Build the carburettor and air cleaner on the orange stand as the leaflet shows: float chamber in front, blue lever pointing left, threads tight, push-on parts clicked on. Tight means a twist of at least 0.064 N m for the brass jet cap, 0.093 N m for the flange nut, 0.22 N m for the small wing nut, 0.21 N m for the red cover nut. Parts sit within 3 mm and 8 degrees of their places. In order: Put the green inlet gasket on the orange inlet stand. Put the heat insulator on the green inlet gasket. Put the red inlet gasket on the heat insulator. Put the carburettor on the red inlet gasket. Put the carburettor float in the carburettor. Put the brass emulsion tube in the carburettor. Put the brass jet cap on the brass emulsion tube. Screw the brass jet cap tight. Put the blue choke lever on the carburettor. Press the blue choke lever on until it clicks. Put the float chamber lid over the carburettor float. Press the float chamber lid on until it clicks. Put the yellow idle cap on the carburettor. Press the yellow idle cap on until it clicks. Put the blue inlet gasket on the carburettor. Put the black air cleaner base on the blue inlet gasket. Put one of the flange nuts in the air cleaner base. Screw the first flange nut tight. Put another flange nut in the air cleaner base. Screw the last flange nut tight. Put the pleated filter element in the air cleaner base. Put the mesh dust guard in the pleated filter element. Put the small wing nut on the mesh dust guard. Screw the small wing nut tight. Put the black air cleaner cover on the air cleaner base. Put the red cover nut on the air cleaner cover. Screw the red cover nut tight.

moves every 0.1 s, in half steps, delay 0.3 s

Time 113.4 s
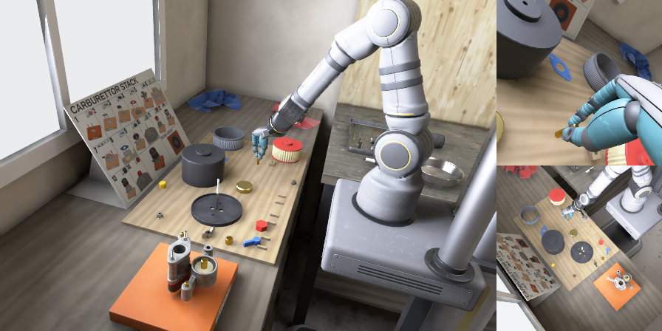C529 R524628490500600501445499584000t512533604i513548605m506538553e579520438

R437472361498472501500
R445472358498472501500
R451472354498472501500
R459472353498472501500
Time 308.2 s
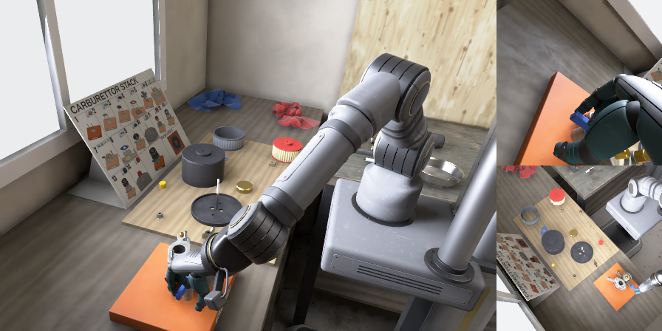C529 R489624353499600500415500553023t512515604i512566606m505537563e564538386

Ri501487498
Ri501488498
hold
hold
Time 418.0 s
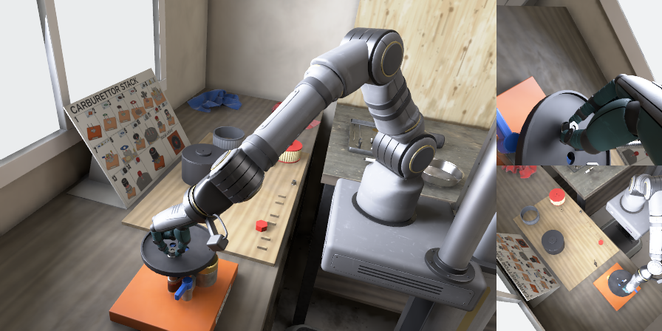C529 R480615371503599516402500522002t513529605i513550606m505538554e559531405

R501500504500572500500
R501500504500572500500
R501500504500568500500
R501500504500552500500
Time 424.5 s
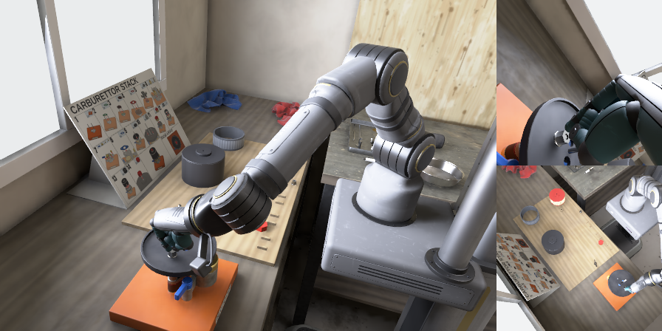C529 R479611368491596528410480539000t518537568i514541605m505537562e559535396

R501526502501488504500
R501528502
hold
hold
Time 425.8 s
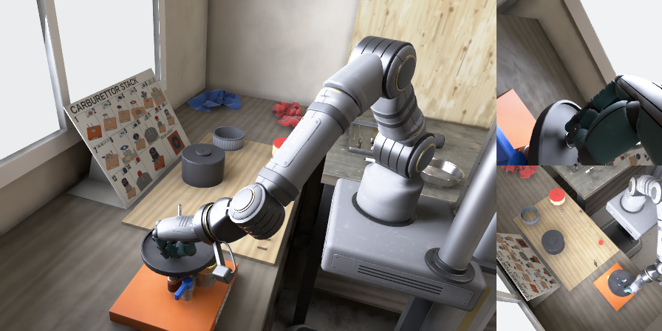C529 R478616369480594528405474519000t518537568i514541605m505537562e561533397

R517498517i500498499
R521498511i501496499
R523500504i501496499
R524500495i501494498
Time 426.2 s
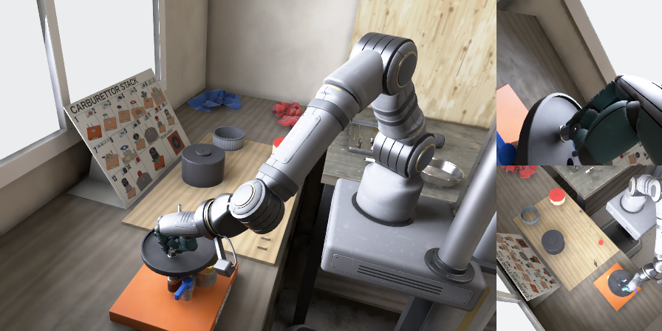C529 R479616372480594528405474519000t518537568i514543606m505537562e562531398

R521500488i501494498
R516500481
R509500475
R502500471i501495499
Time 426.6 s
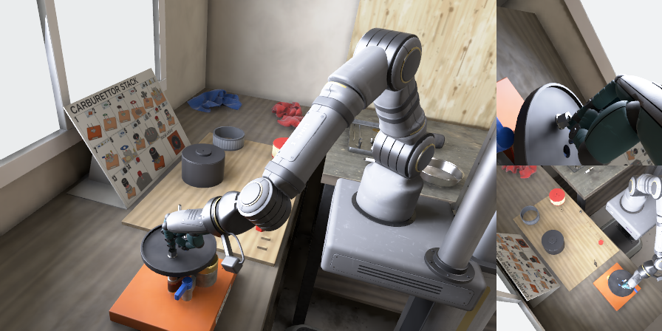C529 R482616374480594529406474520000t518537568i514545606m505537562e564530399

R491500476i500497499
R485500484i500499500
R482498492i500501500
R479500502i500501500
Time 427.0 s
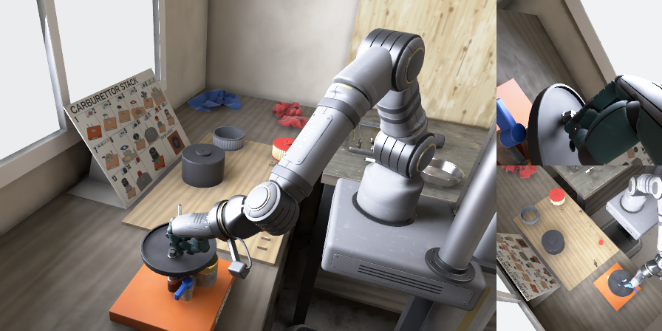C529 R484616371480594528406474520000t518537568i515539604m505537562e564530398

R480498508i500501500
R482498515
R486498520i499505502
R493500526
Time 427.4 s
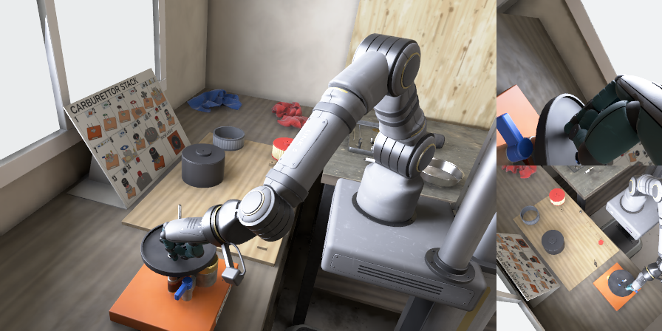C529 R481616368480594529405474519000t518537568i515538604m505537562e563532396

R499500530502502499500
R506500532i499504501
R516500530i499503501
R522498517
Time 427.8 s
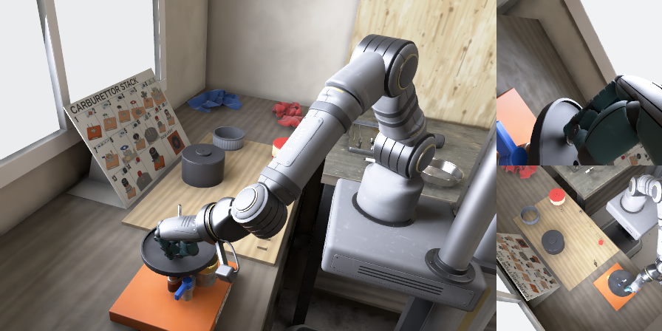C529 R479616369480594528405474519000t518537568i515537604m505537562e562532397

R524500506i500499500
R522500496
R520500490
R517500483
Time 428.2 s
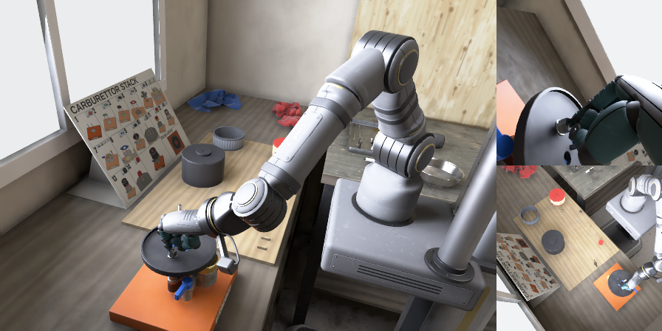C529 R480616373480594529405474520000t518537568i514545606m505537562e563531398

R510500477i501494498
R502500471i501493498
R493500471i501494498
R484500470i501494498
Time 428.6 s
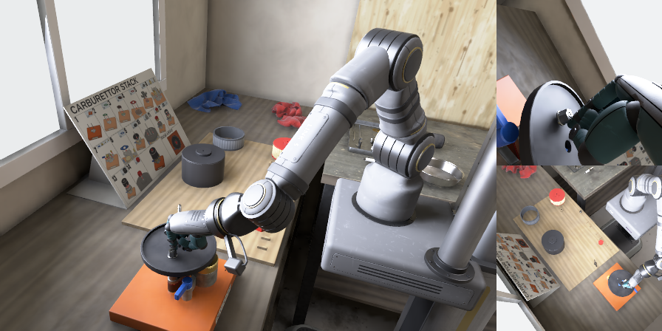C529 R483616373480594529406474520000t518537568i513547606m505537562e564530398

R478502472i501495498
R476502494i500498499
R480498508i500501500
R482498515i500502501
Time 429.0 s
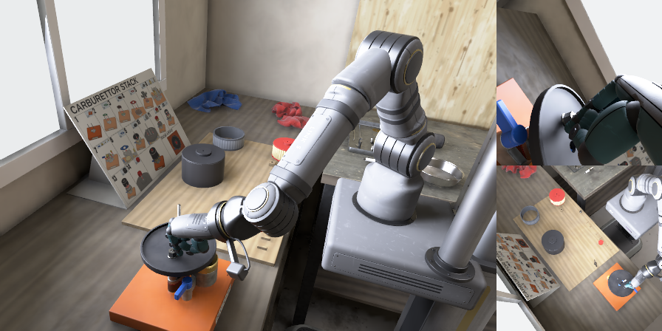C529 R483615370480594529406474520000t518537568i515539604m505537562e563531397

R486498520
R493498526
R499500530i499506503
R506498532i498508503
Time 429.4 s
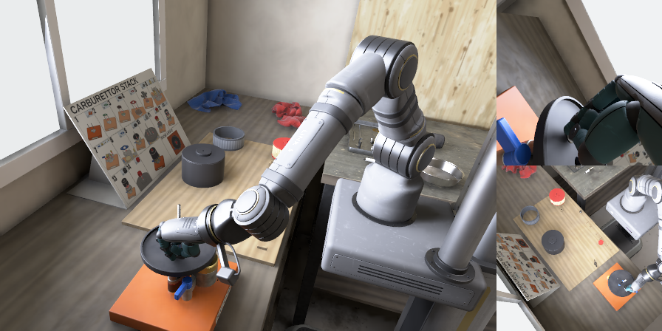C529 R480616369481594529405474520000t518537568i515535602m505537562e562533396

R513498534i498509504
R514498531i497512505
R515498526i497515505
R512500508
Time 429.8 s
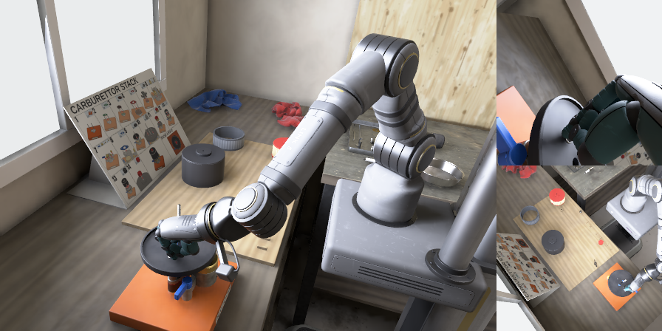C529 R480616370480594528405474519000t518536568i516531601m505537562e562532397

R512502493
R509502486i498511504
R503502481i498511503
R496502478
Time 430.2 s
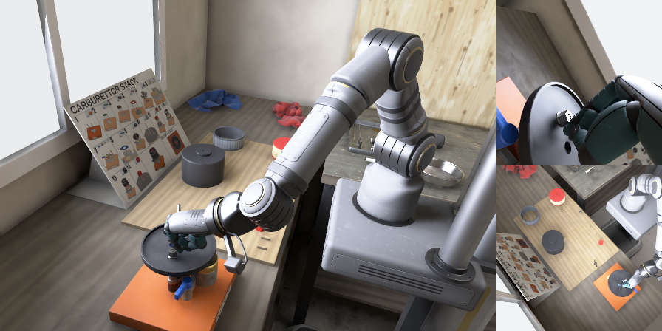C529 R483615373480594529405474520000t518537568i515536603m505537562e564530398

R489500477
R482500481
R479500491
R477500501
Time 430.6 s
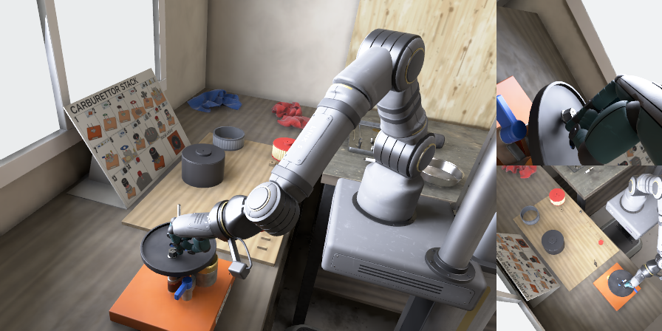C529 R484616371481594529405474520000t518537568i514541605m505537562e564530397

R476498509
R479498517
R483498524
R493500526
